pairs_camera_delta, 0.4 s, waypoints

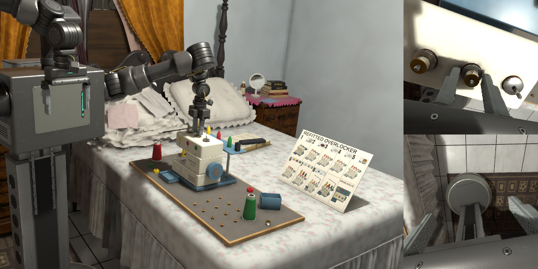R -398 -80 1168, -7 95 30, -69 18 -70, 110. L -18 -15 1908, -7 95 30, 63 27 -73, 33. Base. Camera 1529, 7 -95 -30

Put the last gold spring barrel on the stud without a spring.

L: position x=+3 y=-45 z=-15 rotation rx=+0.1 ry=+0.0 rz=+0.0 | base forward=+0 left=+0 turn_left=+0.0
